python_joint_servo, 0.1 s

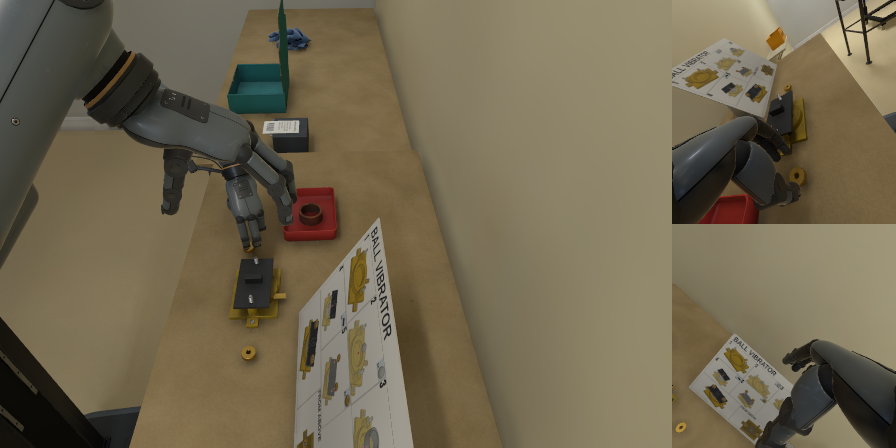R joints 75 73 -30 112 -101 101 -129, 483 -148 474, 0 0 -100, 100 0 0, 96, tips 17 -13 122, 29 106 123, 6 107 125, -18 107 121. L joints 18 82 -46 121 95 -39 -43, 437 242 53, 0 -1 -100, -33 95 -1, 40, tips 17 -19 124, 26 -76 125, 6 -76 124, -13 -40 66. Torso joints 753. Base. Camera 552 -531 778, 9 73 -68, 99 -13 -1
right.servo_j([1.305, 1.280, -0.531, 1.958, -1.758, 1.758, -2.252])
right.gripper.move(0.096)
right.move_thumb(0.017, -0.013, 0.122)
right.move_index(0.029, 0.106, 0.123)
right.move_middle(0.006, 0.107, 0.125)
right.move_ring(-0.018, 0.107, 0.121)
left.servo_j([0.318, 1.429, -0.796, 2.109, 1.654, -0.681, -0.746])
left.gripper.move(0.040)
left.move_thumb(0.017, -0.019, 0.124)
left.move_index(0.026, -0.076, 0.125)
left.move_middle(0.006, -0.076, 0.124)
left.move_ring(-0.013, -0.040, 0.066)
torso.move(0.753)
base.move(0.000, 0.000, 0.000)

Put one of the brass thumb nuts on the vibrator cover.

left.servo_j([0.311, 1.389, -0.817, 2.069, 1.632, -0.675, -0.771])
left.gripper.move(0.035)
left.move_thumb(0.017, -0.023, 0.124)
left.move_index(0.026, -0.073, 0.125)
left.move_middle(0.006, -0.074, 0.124)
left.move_ring(-0.013, -0.041, 0.066)
